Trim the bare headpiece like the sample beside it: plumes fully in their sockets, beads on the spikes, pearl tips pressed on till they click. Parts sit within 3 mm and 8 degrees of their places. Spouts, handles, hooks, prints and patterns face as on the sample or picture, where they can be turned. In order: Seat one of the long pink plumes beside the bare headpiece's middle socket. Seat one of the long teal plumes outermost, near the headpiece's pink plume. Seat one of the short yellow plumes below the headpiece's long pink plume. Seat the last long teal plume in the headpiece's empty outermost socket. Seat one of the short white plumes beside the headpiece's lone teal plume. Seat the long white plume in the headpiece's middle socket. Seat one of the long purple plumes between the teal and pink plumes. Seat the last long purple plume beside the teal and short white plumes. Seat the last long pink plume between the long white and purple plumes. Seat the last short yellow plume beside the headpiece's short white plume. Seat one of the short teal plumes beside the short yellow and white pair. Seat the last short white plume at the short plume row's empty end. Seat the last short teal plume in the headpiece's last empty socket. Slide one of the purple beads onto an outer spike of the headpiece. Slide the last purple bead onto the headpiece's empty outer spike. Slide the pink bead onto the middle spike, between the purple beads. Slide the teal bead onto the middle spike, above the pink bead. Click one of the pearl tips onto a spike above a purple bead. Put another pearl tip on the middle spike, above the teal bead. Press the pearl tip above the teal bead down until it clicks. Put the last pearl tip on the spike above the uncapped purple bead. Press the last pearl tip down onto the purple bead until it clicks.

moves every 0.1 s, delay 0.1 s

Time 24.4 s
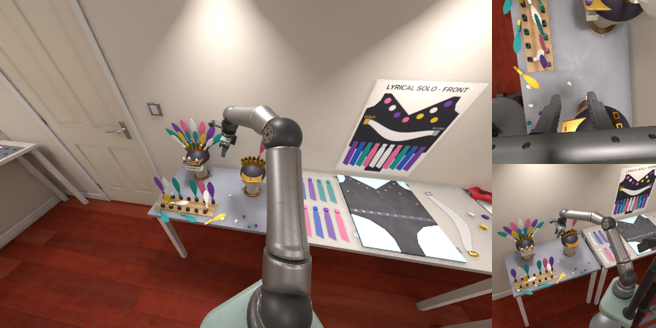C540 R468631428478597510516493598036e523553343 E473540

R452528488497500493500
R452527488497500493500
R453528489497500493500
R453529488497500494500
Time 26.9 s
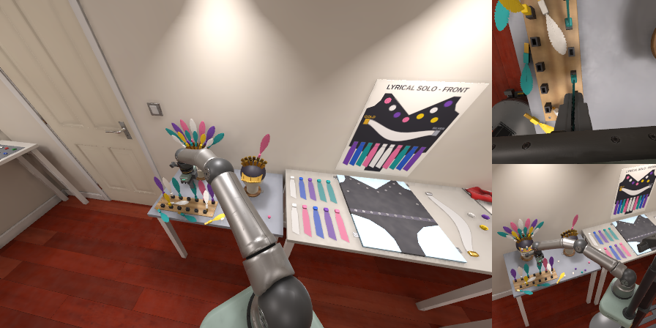C540 R421682416500600500516500599002e478593353 E473540

R502471499500500501500
R508464495500500503500e520467497
R518462490501500506500
R528464486501500509500
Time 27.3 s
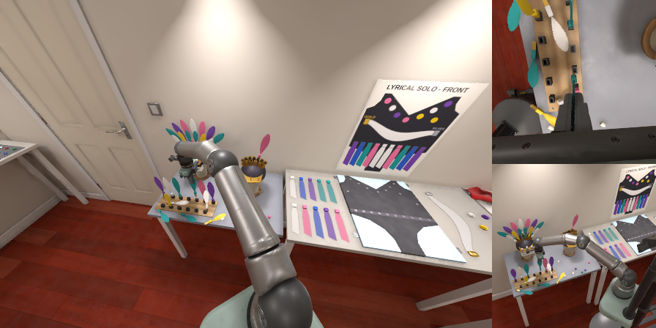C540 R425667414495600501516500599002e486578351 E473540

R537467482501500511500
R544471482502500513500
R547474484502499514500
R549476486502499515500
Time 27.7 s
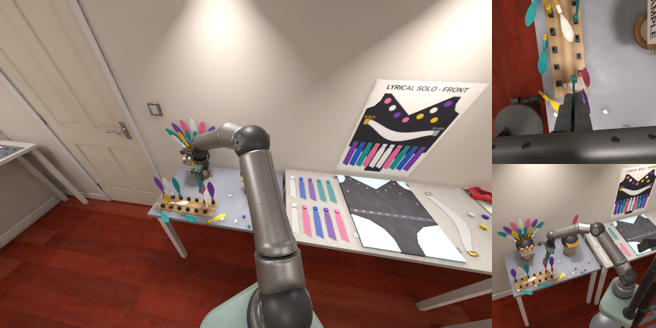C540 R440655407479598504516499599002e504560346 E473540

R550478488502500516500
R552479491502500516500
R553481494502500516500
R553482497502500516500
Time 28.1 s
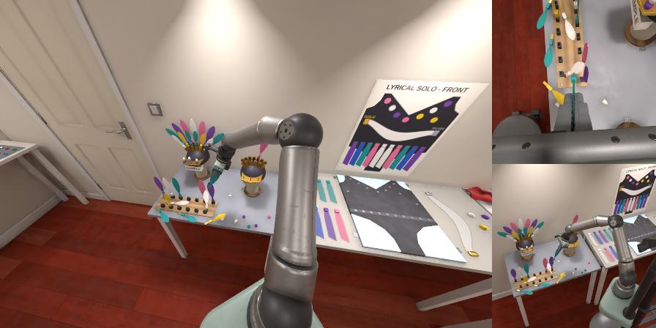C540 R466644402454589508516499599002e540547335 E473540

R554482499502499516500
R554483502502499514500
R555485505501500513500e558519481
R555486507501500511500e551521482
